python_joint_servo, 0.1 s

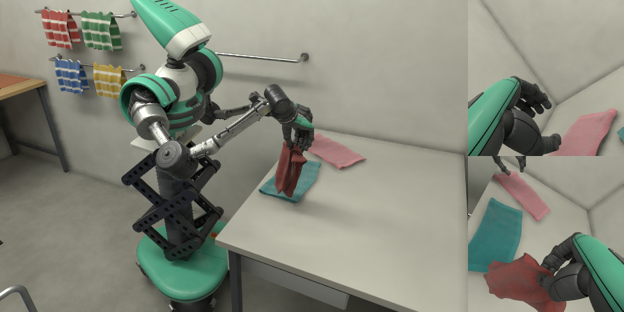R joints 75 41 -38 88 87 -92 -28, 556 -181 442, -1 -1 -100, 41 91 -1, 1, tips 17 43 122, 19 61 126, 5 57 125, -12 53 122, -27 54 109. L joints -9 25 -4 136 -17 -37 38, 509 227 332, 74 2 -67, -67 -2 -74, 40, tips 15 -19 124, 21 -74 125, 4 -75 125, -13 -75 121, -28 -77 109. Torso joints 226. Base. Camera 764 -1138 976, -34 80 -50, 93 37 -4
right.servo_j([1.302, 0.723, -0.656, 1.530, 1.517, -1.606, -0.495])
right.gripper.move(0.001)
right.move_thumb(0.017, 0.043, 0.122)
right.move_index(0.019, 0.061, 0.126)
right.move_middle(0.005, 0.057, 0.125)
right.move_ring(-0.012, 0.053, 0.122)
right.move_little(-0.027, 0.054, 0.109)
left.servo_j([-0.150, 0.437, -0.066, 2.379, -0.289, -0.654, 0.659])
left.gripper.move(0.040)
left.move_thumb(0.015, -0.019, 0.124)
left.move_index(0.021, -0.074, 0.125)
left.move_middle(0.004, -0.075, 0.125)
left.move_ring(-0.013, -0.075, 0.121)
left.move_little(-0.028, -0.077, 0.109)
torso.move(0.226)
base.move(0.000, 0.000, 0.000)

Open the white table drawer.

right.servo_j([1.293, 0.706, -0.656, 1.595, 1.546, -1.627, -0.490])
right.gripper.move(0.000)
right.move_thumb(0.022, 0.080, 0.099)
right.move_index(0.019, 0.035, 0.114)
right.move_middle(0.005, 0.046, 0.119)
right.move_ring(-0.012, 0.054, 0.122)
left.move_index(0.021, -0.073, 0.125)
left.move_ring(-0.013, -0.074, 0.121)
left.move_little(-0.028, -0.076, 0.109)
